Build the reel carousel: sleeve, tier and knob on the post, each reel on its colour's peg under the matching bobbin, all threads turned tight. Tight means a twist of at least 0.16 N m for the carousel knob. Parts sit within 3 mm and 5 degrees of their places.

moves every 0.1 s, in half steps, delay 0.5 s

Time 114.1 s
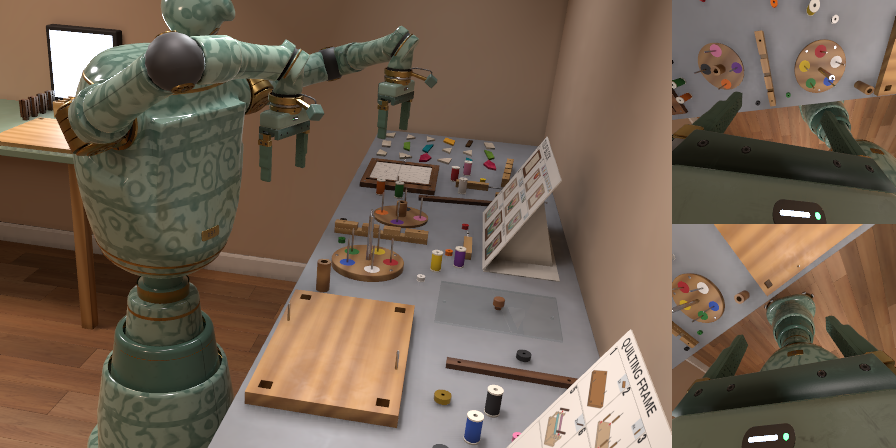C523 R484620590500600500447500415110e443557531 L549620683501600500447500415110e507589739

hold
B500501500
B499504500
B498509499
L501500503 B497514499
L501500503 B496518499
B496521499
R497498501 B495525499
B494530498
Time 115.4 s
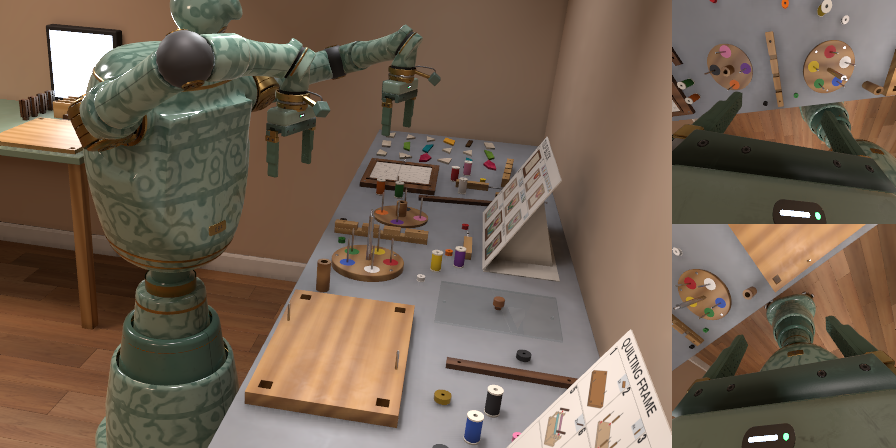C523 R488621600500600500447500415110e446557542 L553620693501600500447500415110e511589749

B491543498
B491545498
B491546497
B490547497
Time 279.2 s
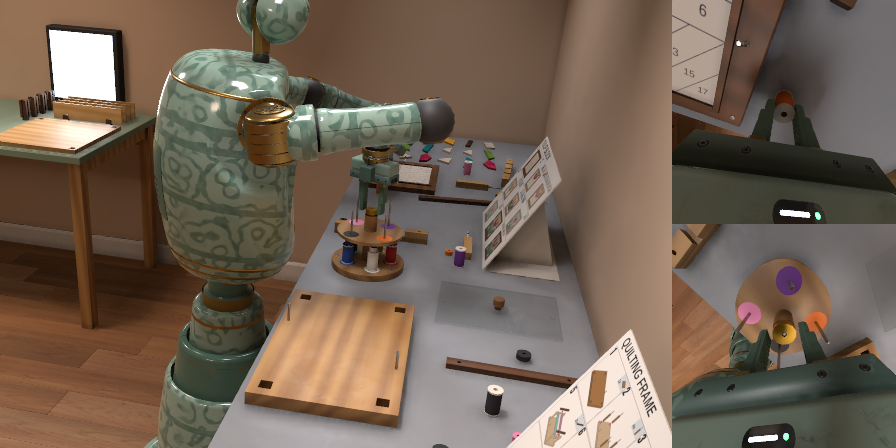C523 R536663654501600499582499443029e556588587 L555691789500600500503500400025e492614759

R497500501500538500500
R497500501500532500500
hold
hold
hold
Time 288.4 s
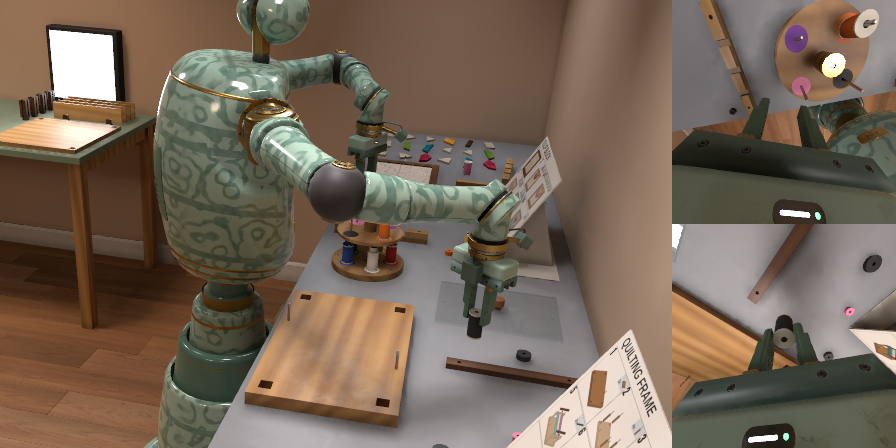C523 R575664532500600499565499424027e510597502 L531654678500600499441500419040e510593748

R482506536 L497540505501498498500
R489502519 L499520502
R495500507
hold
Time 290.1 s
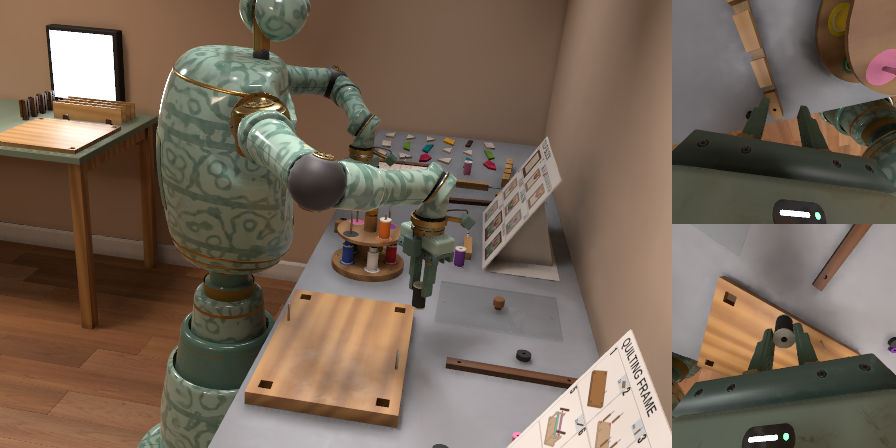C523 R552667558500600500551500414027e496597514 L532674697500600500433500426040e514606767

B508563431
B508562431
B508561433
B507559436
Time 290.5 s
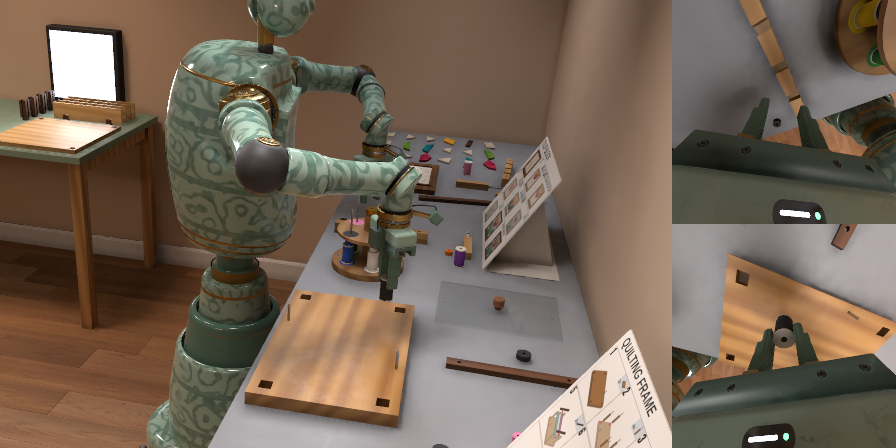C523 R536667566500600500534500406027e473597533 L543674706500600500420500440040e538606777

B506555440
B506551445
B505545450
B504538457
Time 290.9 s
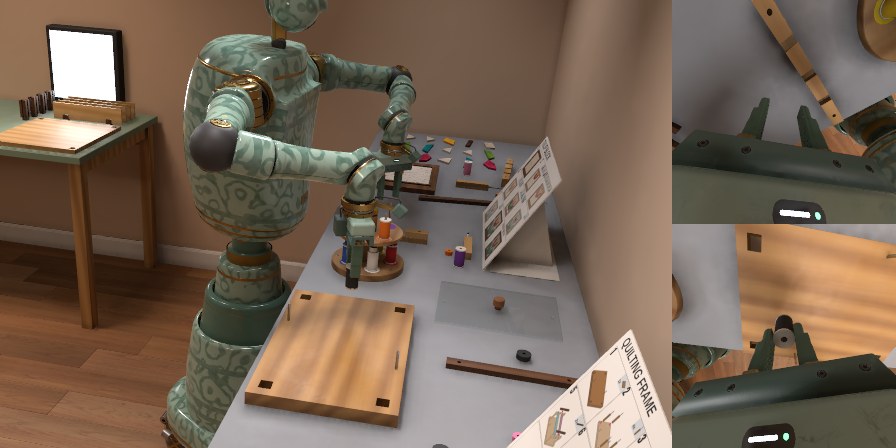C523 R520667577500600500514500401027e451597558 L556674713500600500409500458040e566606784

B503532466
B502524474
B501516482
B501508492
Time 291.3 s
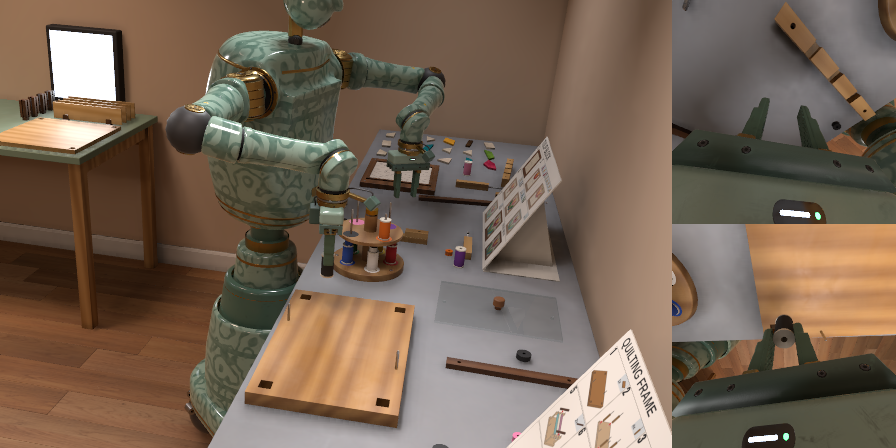C523 R509667589500600500496500400027e437597582 L567675717500600500403500474040e589606784

hold
hold
hold
hold
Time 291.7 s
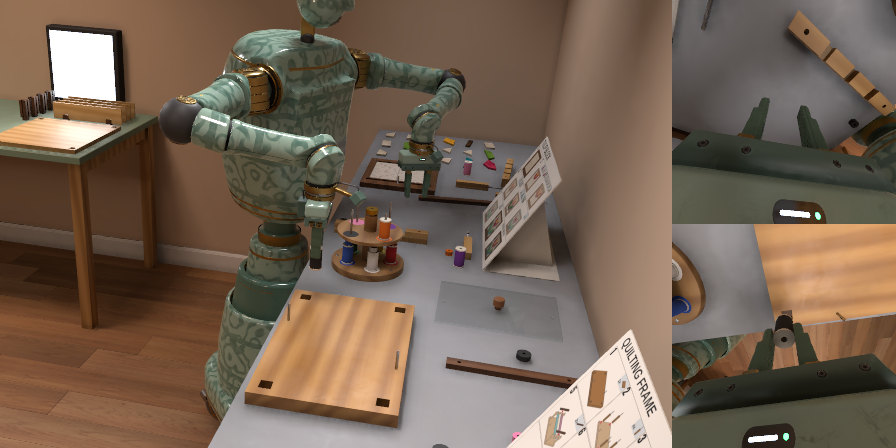C523 R504667596500600500488500401027e432597595 L573675718500600500402500482040e601606783

R508490520500496500500 L512500525
R519480540500492500500 L523498550
R527468560500488500500 L534498574
R531462570500486500500 L541498589
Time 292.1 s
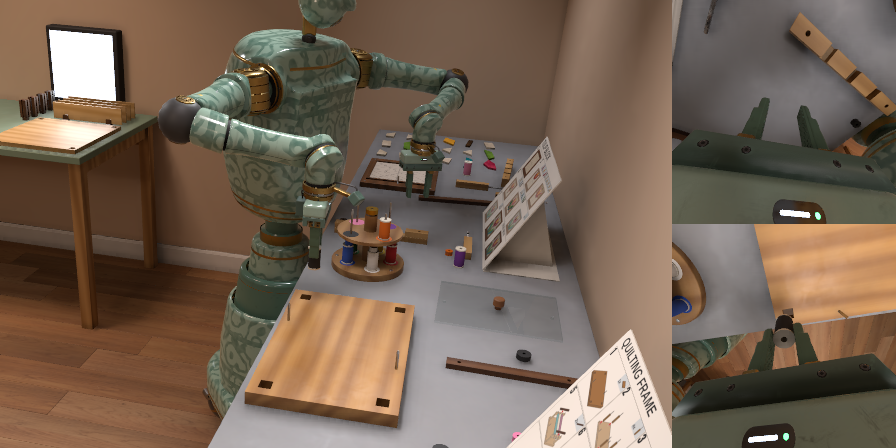C523 R504667596500600500488500401027e432597595 L574674718500600500402500483040e601606783

R532460576500484500500 L544498594
R534460577500484500500 L546498595
R536460578500484500500 L548500596
R537460579502484501500 L548500596500498500500
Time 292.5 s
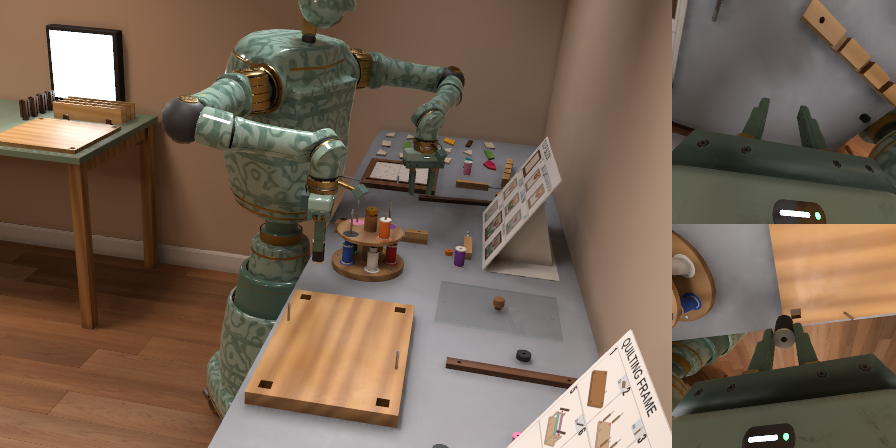C523 R507663604500600500493500400027e436596594 L578674727500600500402500483040e598605796

R536460581502484501500e580462500 L545498597
R536462578501484498500e579458506 L545498597
R532468573501486498500 L546498595
R528474568503488499500 L546498595
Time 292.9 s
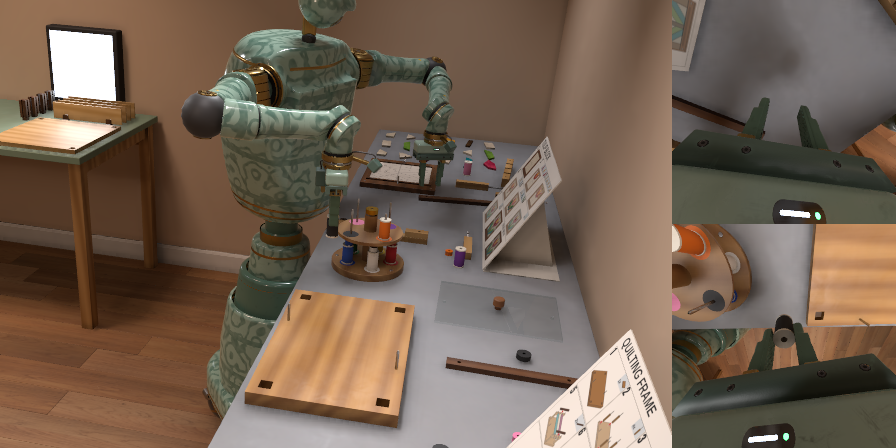C523 R515654620500600499505499400027e448591592 L589674748500600500402500483040e585602819

R523488550500490500500 L546498595
R516500533500494500500 L546498595
R507504517 L546498595e464498521
R501504506 L546498595
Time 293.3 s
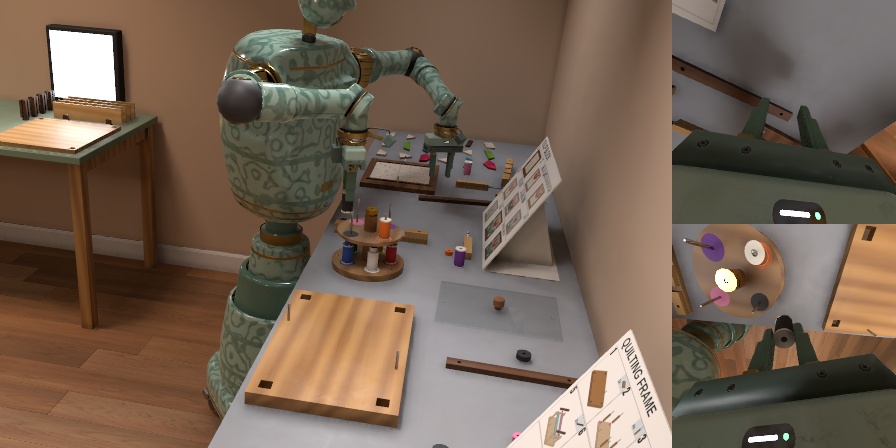C523 R522646638500600499517499401027e466583593 L599674770500600499402500482040e570598833

L546498595
L545500597
L546498595500498500500
R500500500 L546498595e500506500
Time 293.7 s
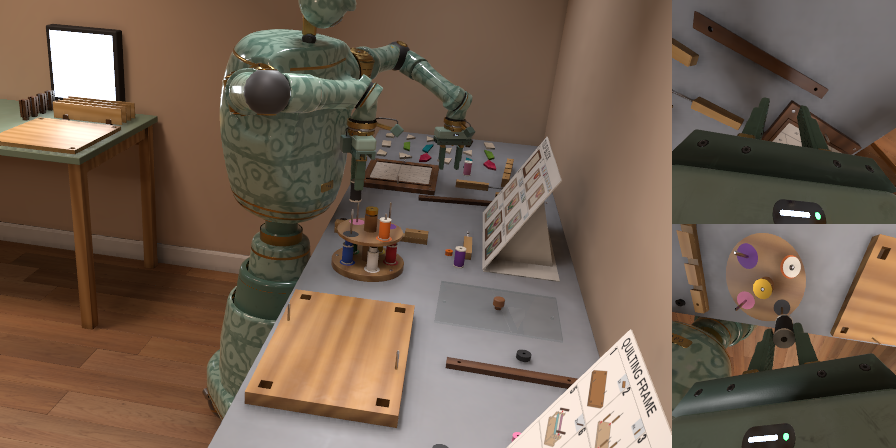C523 R526645646500600499522500402027e475580595 L610674791500600499402500482040e560596839

L546498595e511508495
L547498594e521506490
L547500594e529506486
L547504594e541508480
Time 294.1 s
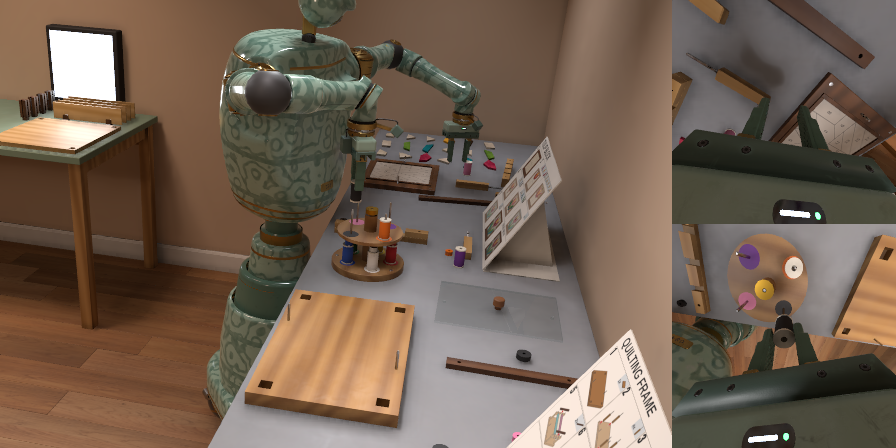C523 R526645646500600500522500402027e475580595 L620674812500600499402500481040e557595841

L543512588e549510471
L539522578
L528528554
L518530530
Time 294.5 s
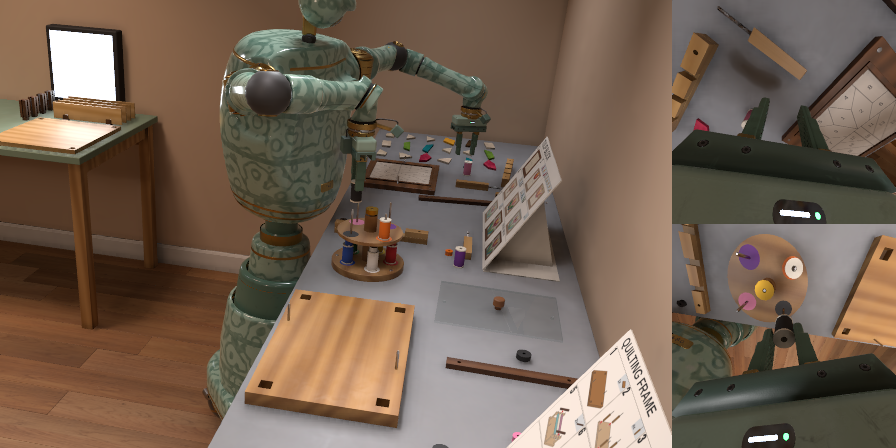C523 R526645646500600500522500402027e475581595 L631674833500600499402499481040e562597839

L509520511
L503510502
hold
hold
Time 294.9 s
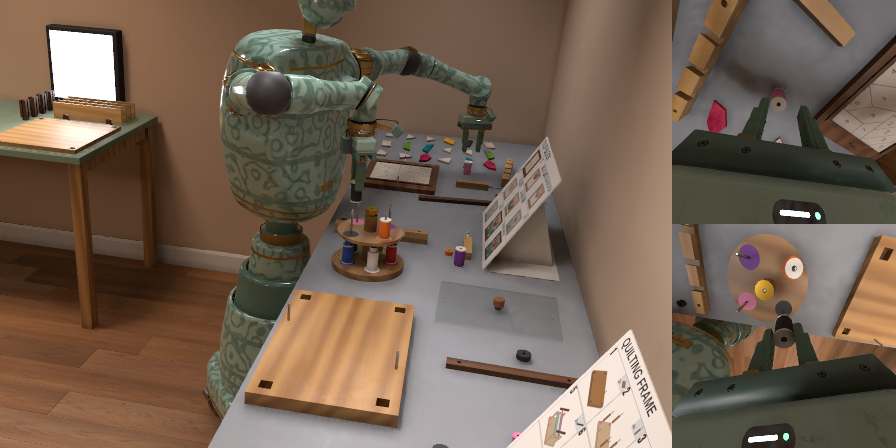C523 R526645646500600500522500402027e475581595 L639678850499600498402499481040e573600832

hold
hold
hold
L501498498
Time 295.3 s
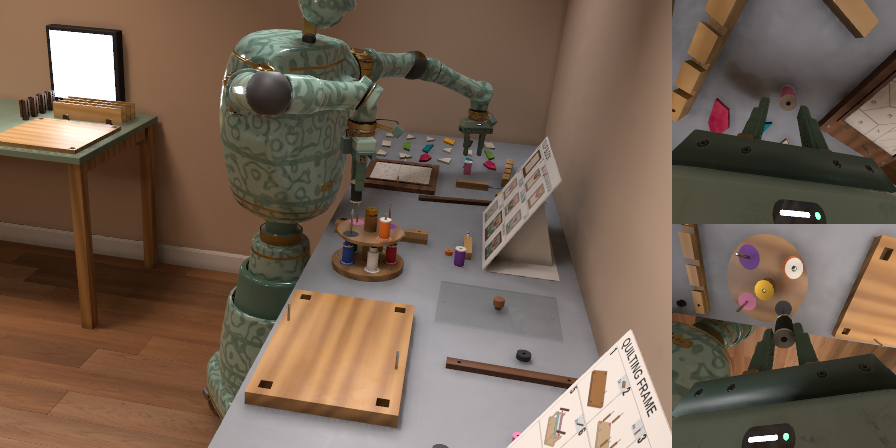C523 R526645646500600500522500402027e476581595 L640681851500600499402500481040e576601829

R498500499
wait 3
R493510503 L494504501500514500500
R489522502502500501500 L492510502500526500500
R490524500 L492510502500530500500
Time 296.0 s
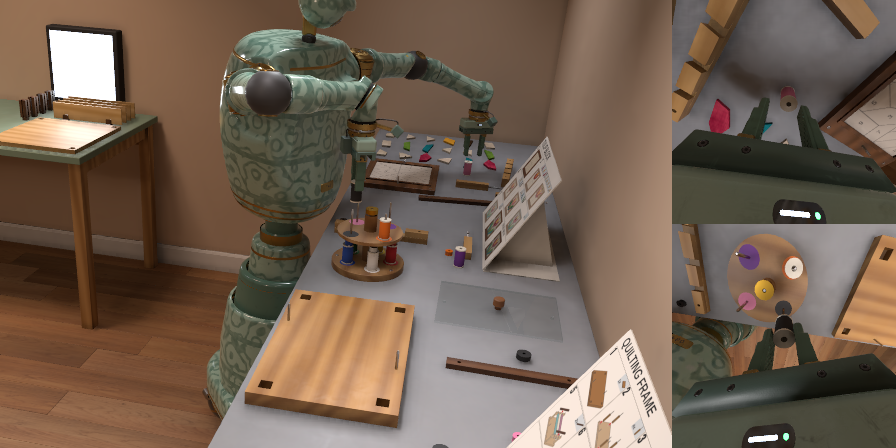C523 R526646646500600500522500402027e475581595 L640681851500600499402500481040e576601829

R496518499 L494510501500530500500
R500514500 L494512501500530500500
R500514500 L494516501500526500500
R498518499 L496522502500514500500
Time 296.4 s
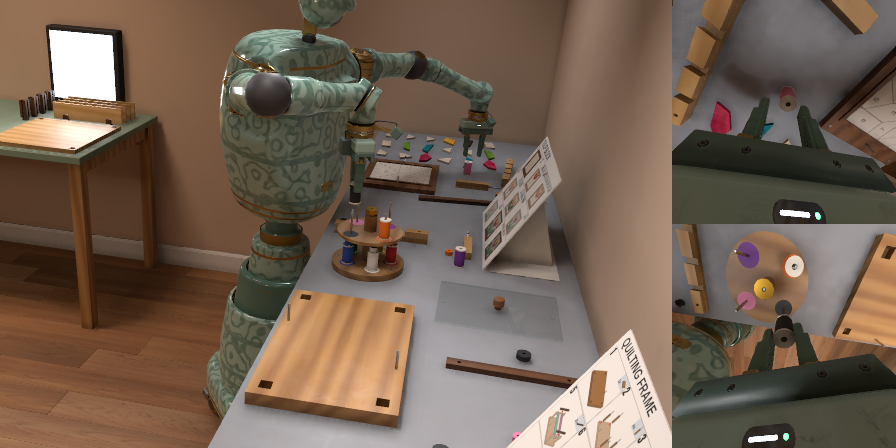C523 R525648646499600500522500402027e475582594 L639682851500600499400500491040e575601830

R498526499 L499528502
R500536500 L499526502501500498500
R500542500 L500522500501500498481
R497544501 L499512502
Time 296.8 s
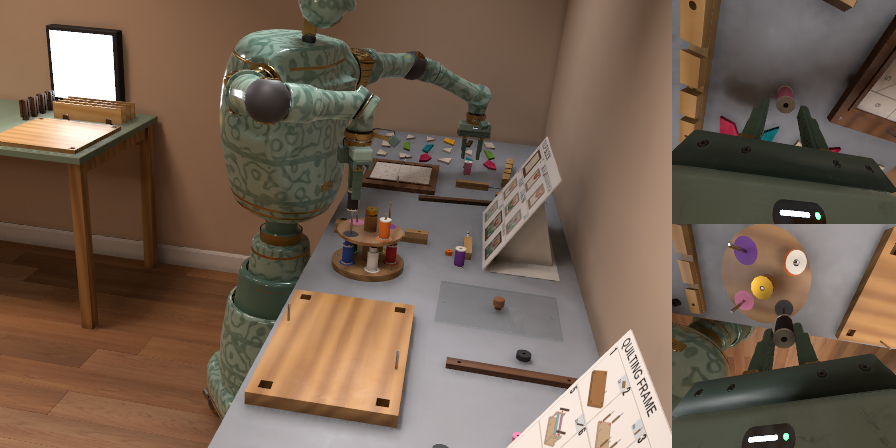C523 R525652646499600500522501402027e475585594 L638685852500600500401500513040e575602829

R497542501
R500534500
R500522500
R497510501
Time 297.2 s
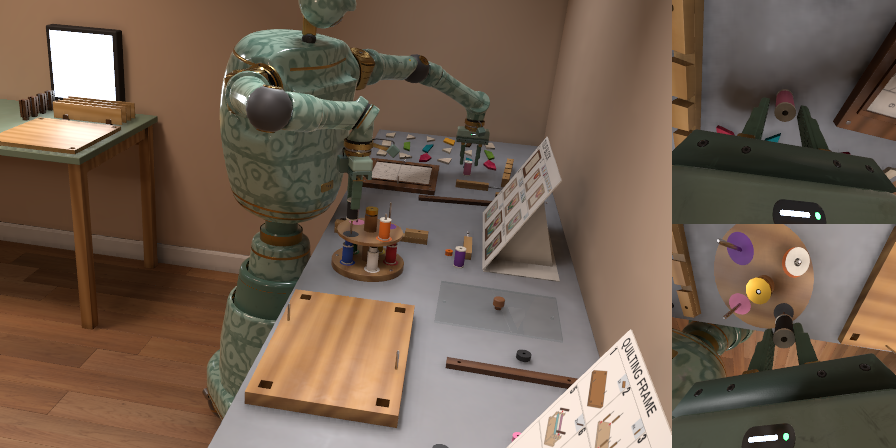C523 R525659646499600500522501402027e476590594 L638691852500600500401500515027e577604827

hold
hold
R499502502499500502514
hold
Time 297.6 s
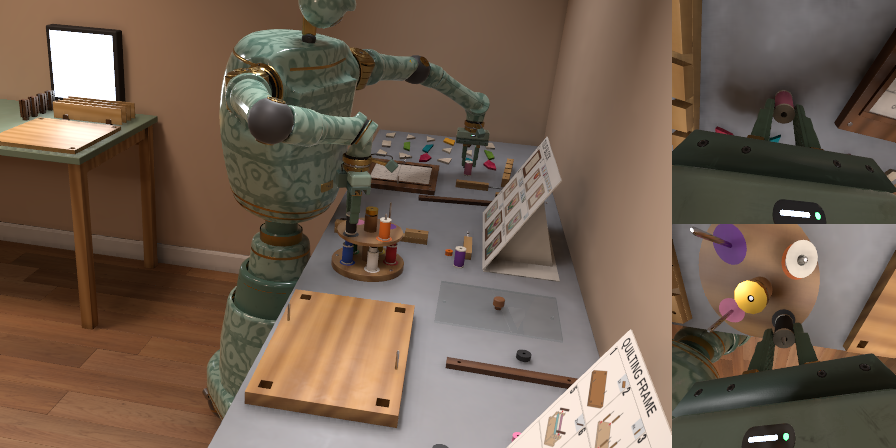C523 R525667646499600501522501402027e477595594 L638691852500600500401500515027e578604827

R500500500
hold
R500494500 L498498499
R500470500 L498476499
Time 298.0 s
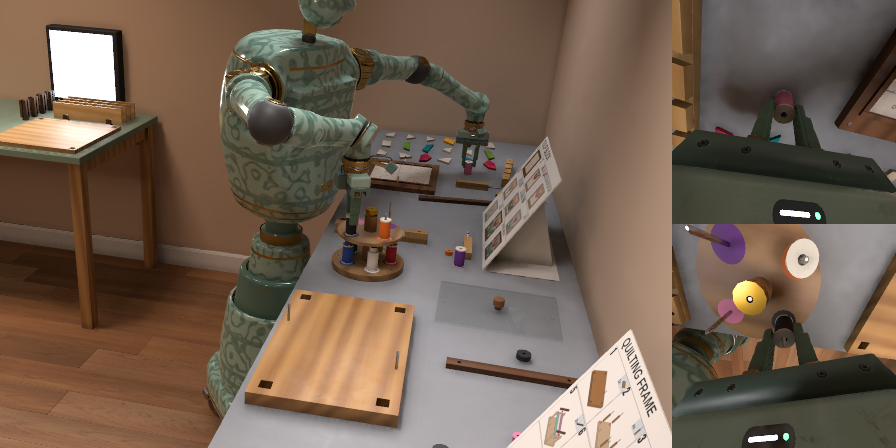C523 R524667646499600501522501402042e477595594 L638691852501600500401501515027e578604827

R502446497 L498446499
R520438475500506500500 L496420492499500502500
R540446452500512500500 L492408480499498502500
R558476433500514500500 L485416455
R568508423500516500500 L475430431e446490536
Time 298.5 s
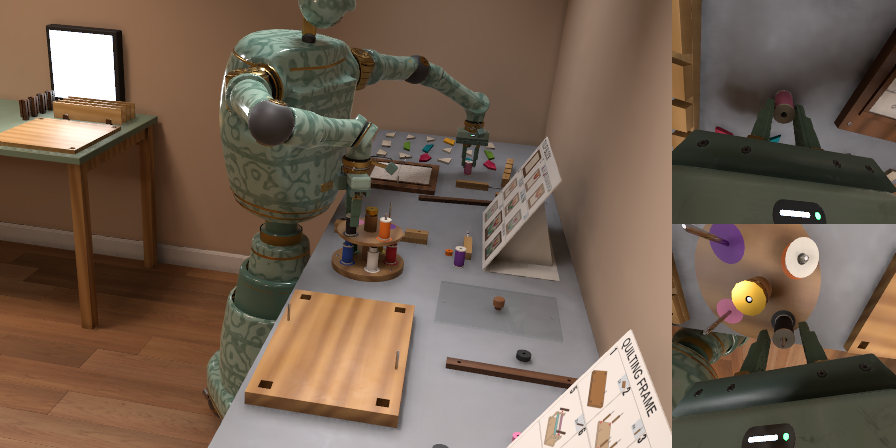C523 R525666646499600500522500402041e477593594 L638691852500600500401500515027e576603828

R567528420500516500500 L468450412499498502500e455498527
R566536422498516499500 L465468403e466498518
R565542424497516498500 L463480399
R564546425497514498500 L463488396499498502500
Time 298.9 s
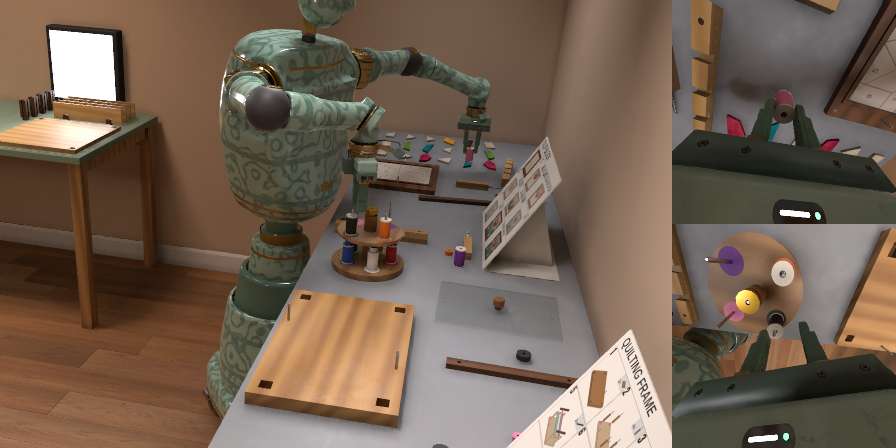C523 R531655639499600500516500401041e476587594 L637673849500600500401500514027e567597836

R558552433498514499500 L463490396
R546554447499512497500 L464490394
R528546466498508496500 L462490393496498502500
R511534484497506498500 L461490395e517504493
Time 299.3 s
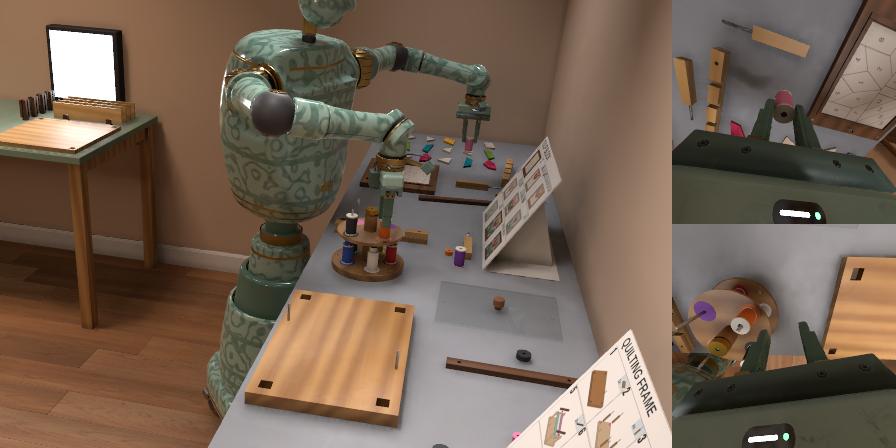C523 R546661622499600501504501400041e481593595 L630663830501600501401501513027e558596841

R503520495 L460488397499498502500e526508487
L459488398
L456490399499498502500
L454490398
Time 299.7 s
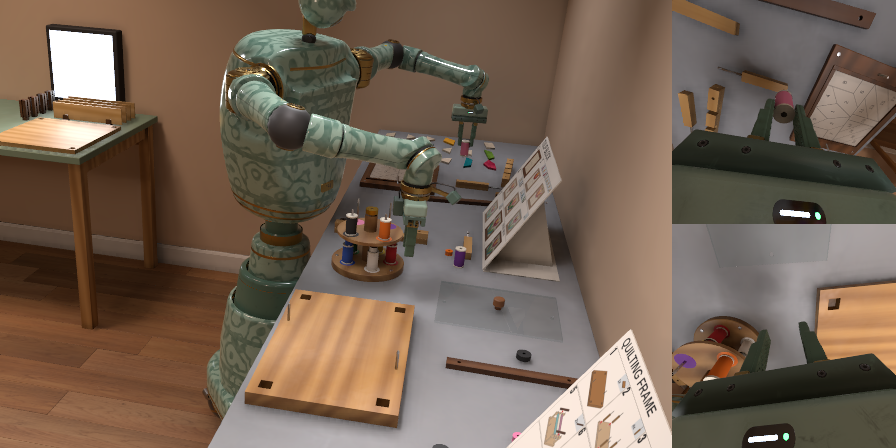C523 R558672609499600501494501400041e488600597 L622661807501600501401501512027e559595840

L450490400
R500500500 L449490401499498502500
L448488403
L447488405
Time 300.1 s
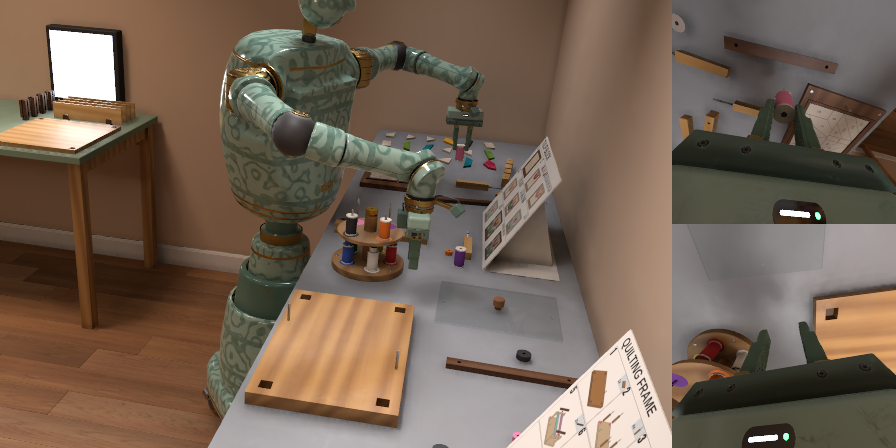C523 R559675607500600500492500400041e489601598 L613658785501600500401501510027e565596837

L444490405500498500500
L444488405e566500426
L442488409
L441488410499498502500
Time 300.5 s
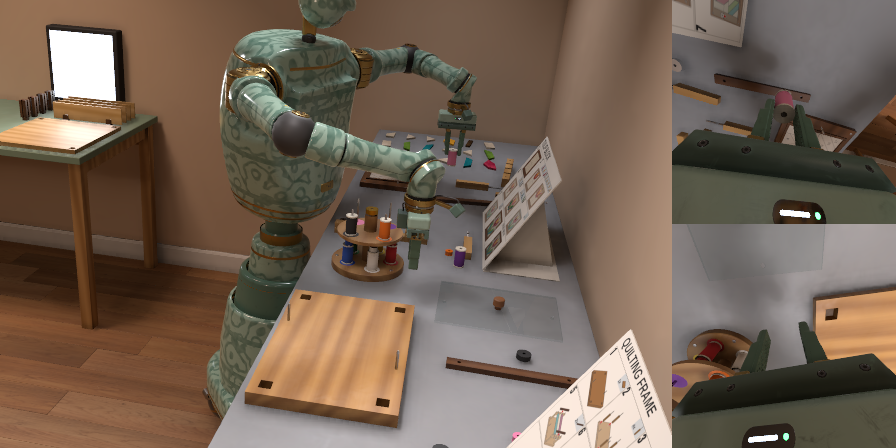C523 R559675607500600500492500400041e489601598 L603656763501600500400501509027e577598829

L439490409
L438490411
L437488412500498500500
L437488412
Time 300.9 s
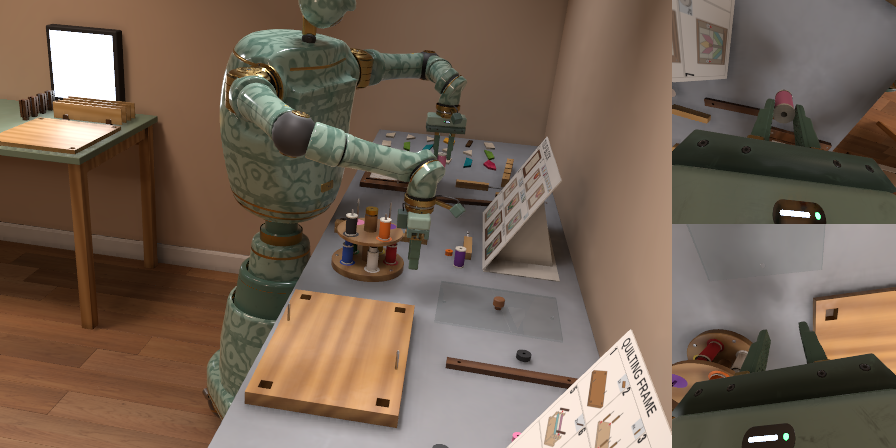C523 R559675607500600499492499400041e489601598 L590654742501600500400501508027e591598812

L434488413497498501500
L433488414
L433490414499498502500
L432490416
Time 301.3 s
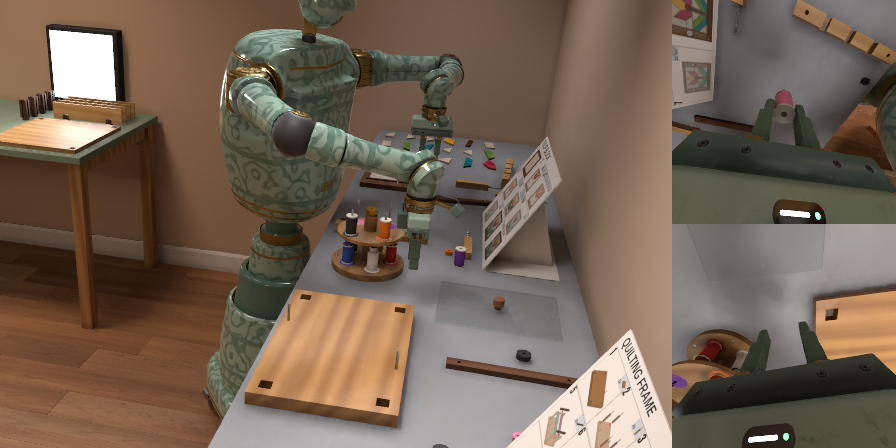C523 R559675607500600500492500400041e489601598 L577651722500600500400500507027e601596787

L432488416
L430488415497498501500e466488394
L429488417e457492397
L430488418497498501500e451492405
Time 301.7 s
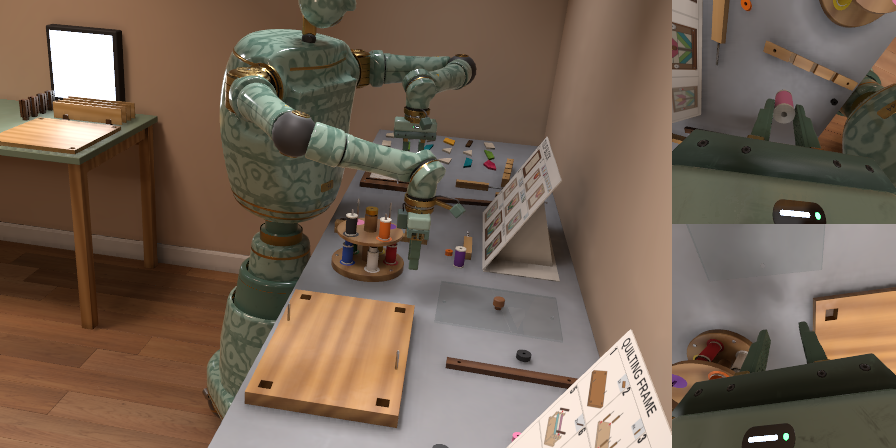C523 R559675607500600500492500400041e489601598 L562649703501600500400501505027e602591759

L434488420e445494411
L438490425497498501500
L452492440
L466494457
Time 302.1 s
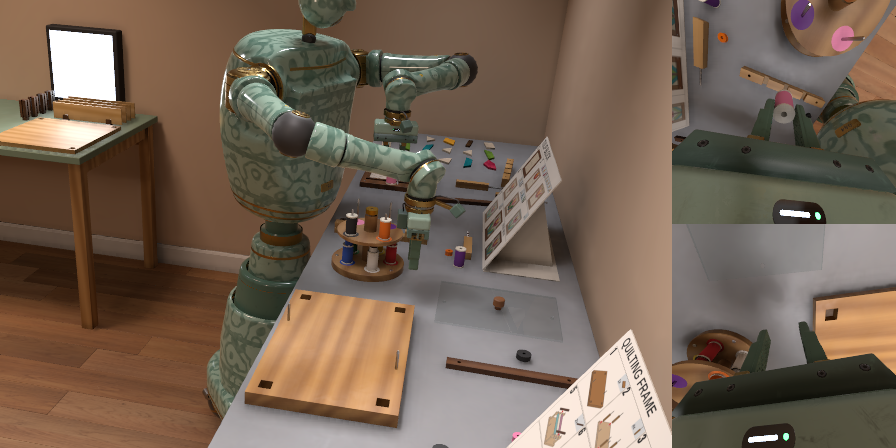C523 R559675607500600500492500400041e489601598 L546647685500600501400500504027e594588735

L483498479
L496500492
L501502498
hold
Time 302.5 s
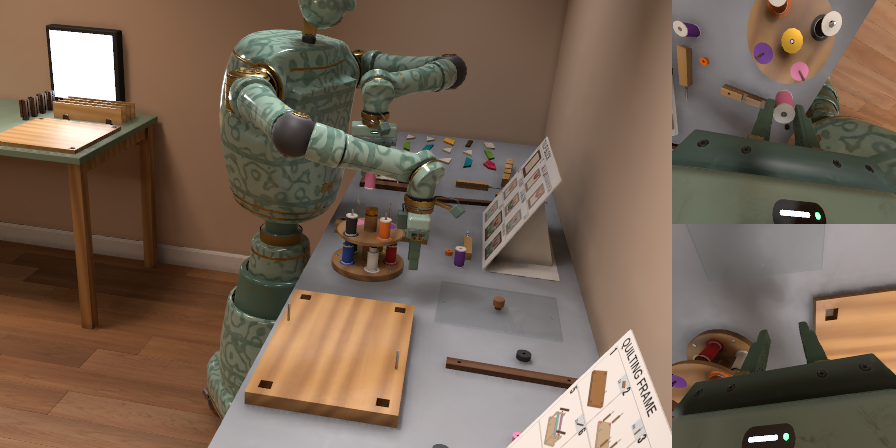C523 R559675607500600500492500400041e489602598 L532645669500600501400500503027e583586718

hold
hold
hold
hold
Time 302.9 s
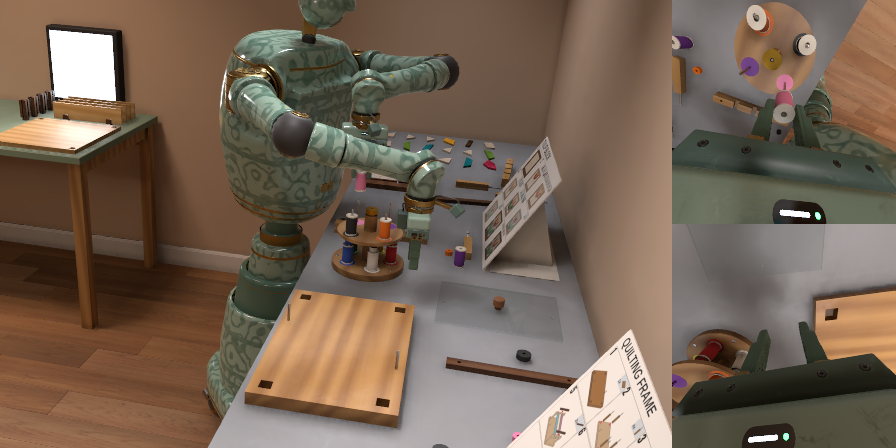C523 R559675607500600500492500400041e489602598 L529645664500600500400500503027e580586715

L499498502
hold
L499500502
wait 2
L497510505502500501500
L495522507
L497524505
L499518502499500502500
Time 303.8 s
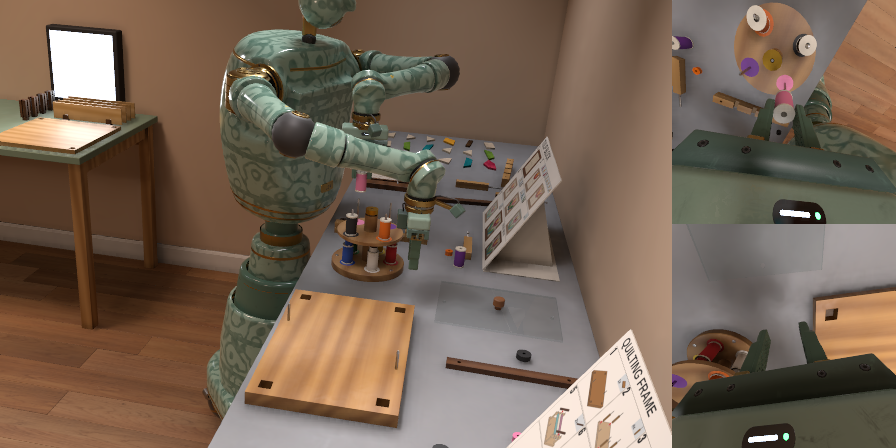C523 R559675607500600500492500400041e489602598 L529645665500600500400500503027e581586716

L499512502
L499512502
L500518500
L500526500
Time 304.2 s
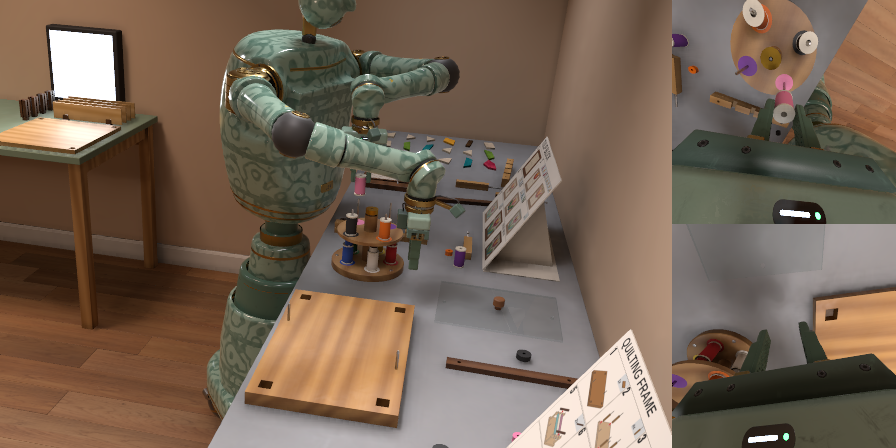C523 R559675607500600500492500400041e489602598 L528649665500600500400500502027e581588715

L497536501
L497544501e496538495
L497546501e498540499
L497542501e497534498
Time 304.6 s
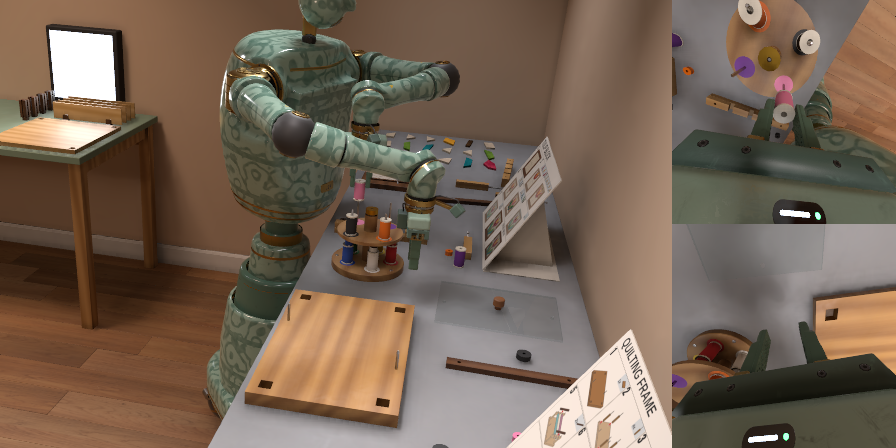C523 R559675607500600500492500400041e489602598 L528652665499600500400499502027e581591715

L499530502e497524498
L499520502e499520502
L500510500e499510502
hold
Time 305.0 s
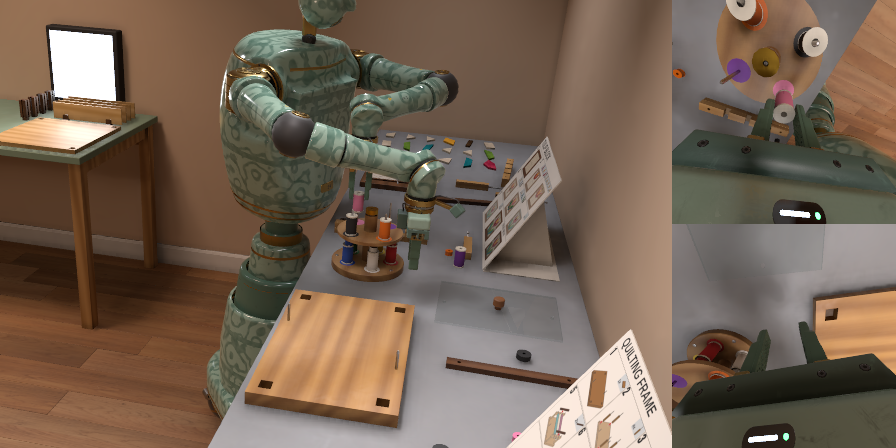C523 R559675607500600500492500400041e489602598 L528661665499600500400499502027e581599715

hold
hold
L499502502500500500514
hold
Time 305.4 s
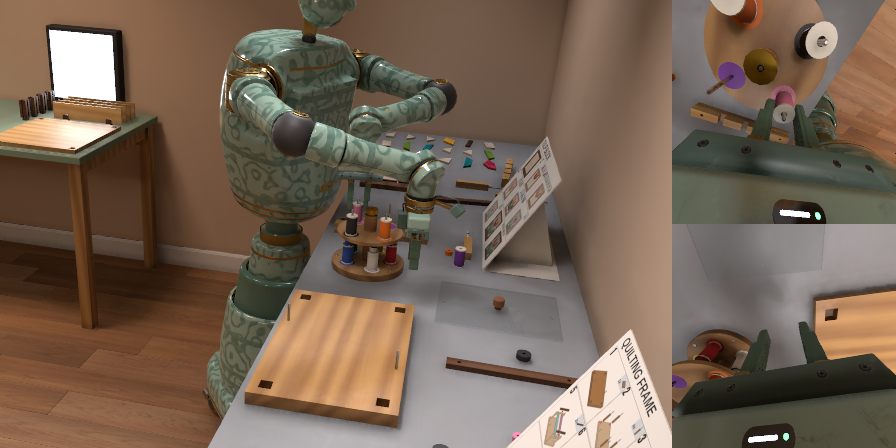C523 R559675607500600500492500400041e489601598 L528666665499600500400499502027e581603715

hold
hold
R505498513 L500484500
R517498536 L502460501
R528498561500498500496 L513448516500498500500
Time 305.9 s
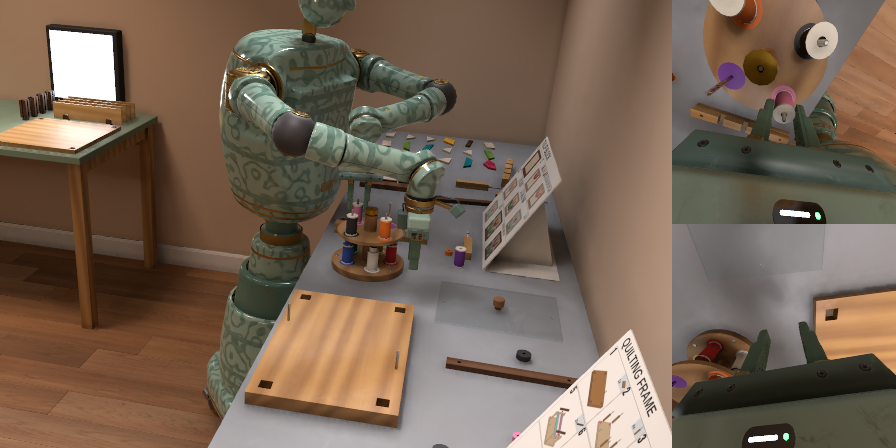C523 R559675607500600500492500400041e489601598 L528667665499600500400499502041e581603715

R538498582 L532450544501494498500
R543498593 L550466564500490500500
R546498595 L559490577500490500500e556492578
R546498595500500500496 L561510581503488499500e554508584
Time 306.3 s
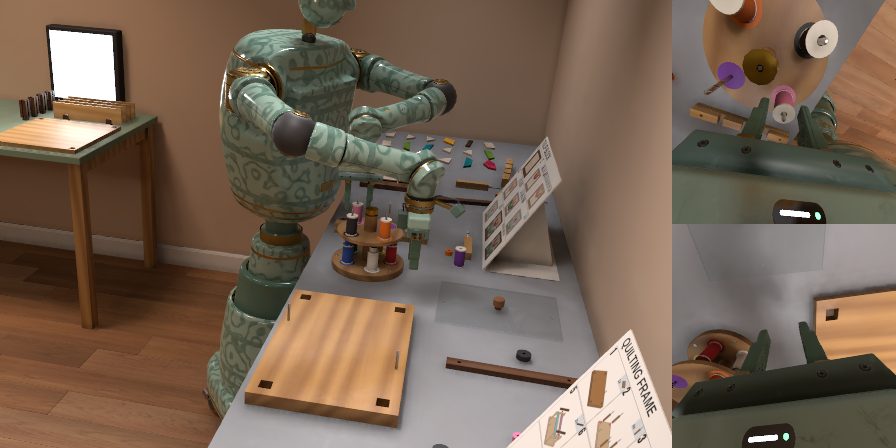C523 R560675609500600500492500400041e491601599 L528664665499600500400499502041e581600715

R546496595 L561520581503488499500e548512589
R545496597 L561522581502488501500e544516598
R545496597 L562522582501488498500e537518604
R545500597 L562524582501488498500
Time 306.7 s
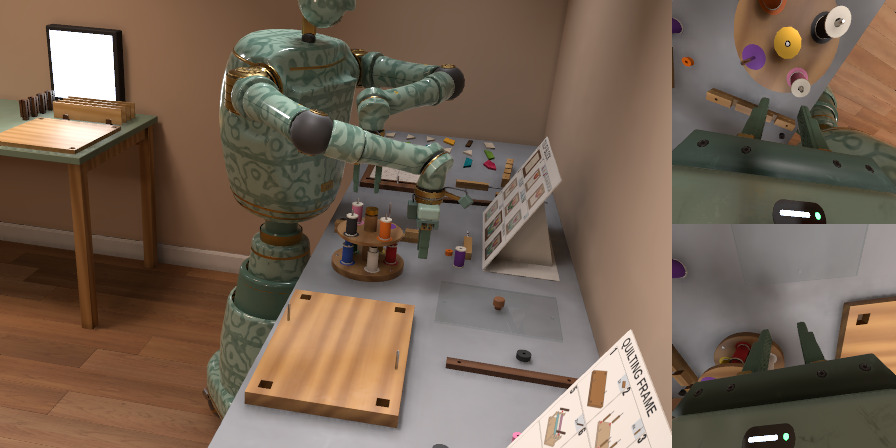C523 R568675627500600500493499400037e503601606 L536655675499600499400499497041e591593728

R546502595501498498500 L561524581503488499500
R544508591 L561524581503490499500
R540516586 L562524579501490498500
R531526568 L561524581500488500500
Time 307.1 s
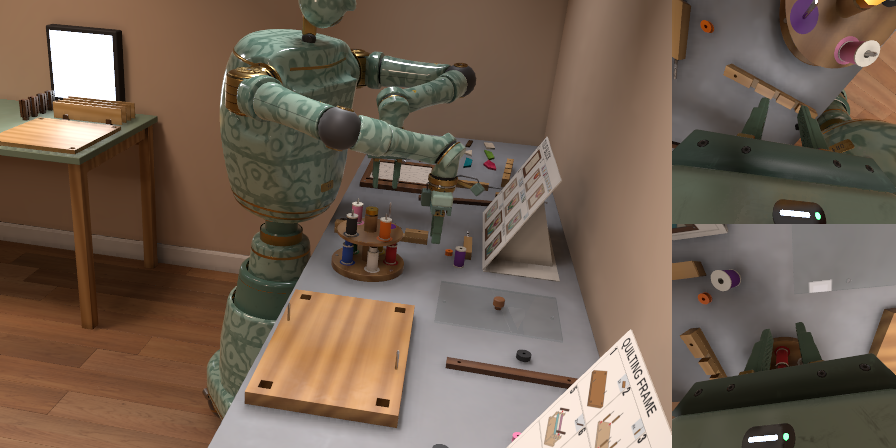C523 R578675649499600499493499400033e517601619 L550660693499600499401499488041e600597749

R518532541 L561524581500488500500
R509528518 L560522578503488499500
R502514504 L560522578503488499500
R500504500 L557522576501490498500
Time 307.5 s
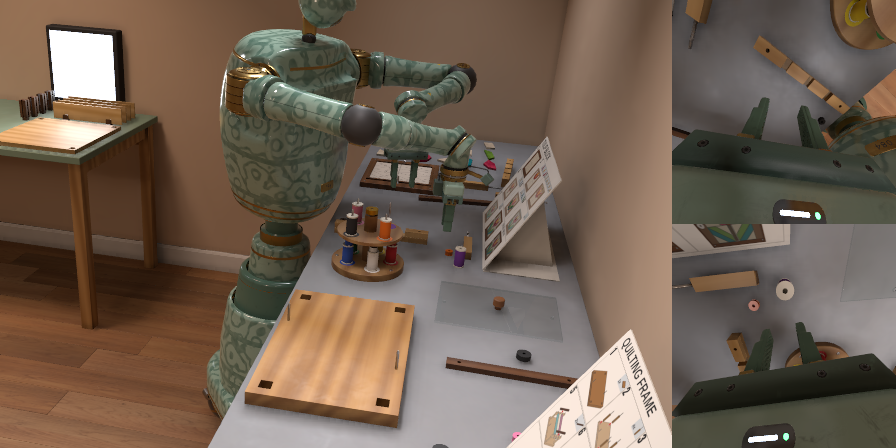C523 R588676669499600500494500400033e528605637 L564665710499600499402499480041e603600774

L551520570501490498500
L543516557501492498500
R498500499 L531510539501496498500
L517506521
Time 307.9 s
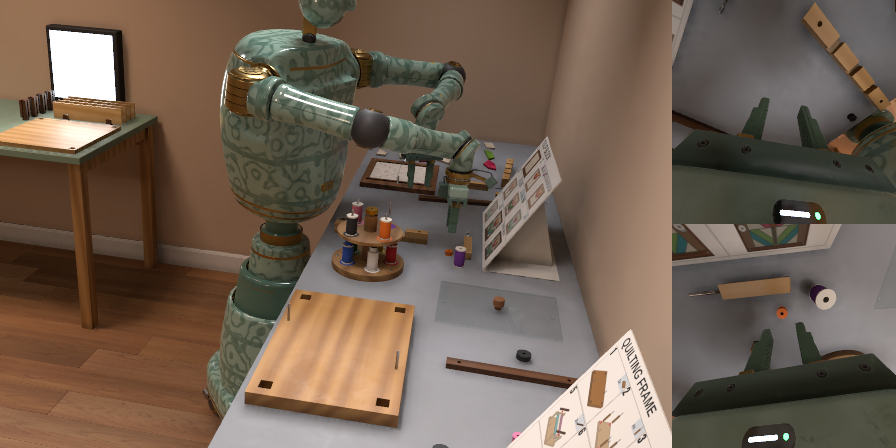C523 R592682677499600500494500400033e530609644 L578670727499600500404499471041e597603799

L506502509500498500500
hold
hold
hold
